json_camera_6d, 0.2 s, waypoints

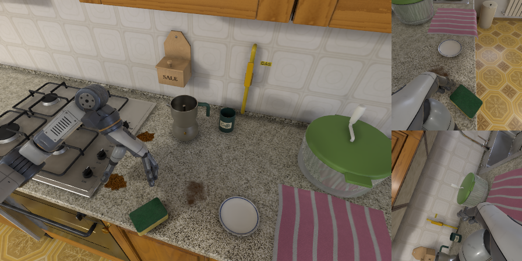R 132 228 314, -34 -77 53, 90 -11 42, 96, tips 15 -12 123, 21 106 124, 4 106 125, -13 107 122, -28 104 102. L -172 128 578, -18 96 23, -96 -12 -25, 96, tips 15 12 123, 21 -106 124, 4 -106 125, -13 -107 122, -28 -104 102. Camera 649, -1 -71 -71
{"right": {"position": [0.132, 0.228, 0.314], "rotation": [0.263, -0.624, -0.736, 0.902, -0.111, 0.417], "gripper": 0.096, "thumb": [0.015, -0.012, 0.123], "index": [0.021, 0.106, 0.124], "middle": [0.004, 0.106, 0.125], "ring": [-0.013, 0.107, 0.122], "little": [-0.028, 0.104, 0.102]}, "left": {"position": [-0.172, 0.128, 0.578], "rotation": [0.215, 0.262, -0.941, -0.959, -0.124, -0.253], "gripper": 0.096, "thumb": [0.015, 0.012, 0.123], "index": [0.021, -0.106, 0.124], "middle": [0.004, -0.106, 0.125], "ring": [-0.013, -0.107, 0.122], "little": [-0.028, -0.104, 0.102]}}

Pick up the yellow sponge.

{"right": {"position": [0.132, 0.228, 0.314], "rotation": [0.264, -0.624, -0.736, 0.902, -0.110, 0.417], "gripper": 0.096, "thumb": [0.015, -0.012, 0.123], "index": [0.021, 0.106, 0.124], "middle": [0.004, 0.106, 0.125], "ring": [-0.013, 0.107, 0.122], "little": [-0.028, 0.104, 0.102]}, "left": {"position": [-0.165, 0.140, 0.567], "rotation": [-0.076, 0.235, -0.969, -0.971, -0.239, 0.019], "gripper": 0.096, "thumb": [0.015, 0.012, 0.123], "index": [0.021, -0.106, 0.124], "middle": [0.004, -0.106, 0.125], "ring": [-0.013, -0.107, 0.122], "little": [-0.028, -0.104, 0.102]}}
